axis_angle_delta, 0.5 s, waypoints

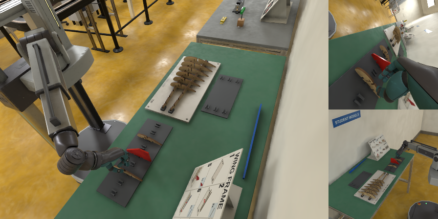R 624 -299 52, 39 -3 -92, 7 100 -1, 17, tips 15 32 122, 24 64 123, 6 64 123, -8 32 78, -18 32 70. Base. Camera 1014 -538 794, -36 57 -74, 90 41 -12

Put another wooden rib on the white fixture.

position: 0.0 0.0 -3.2; rotation: -0.87 -0.48 0.00 0.5; gripper: 1.7; thumb: 0.0 0.0 0.0; index: 0.0 0.0 0.0; middle: 0.0 0.0 0.0; ring: 0.0 0.0 0.0; little: 0.1 0.0 0.0
base: 0.0 0.0 0.0
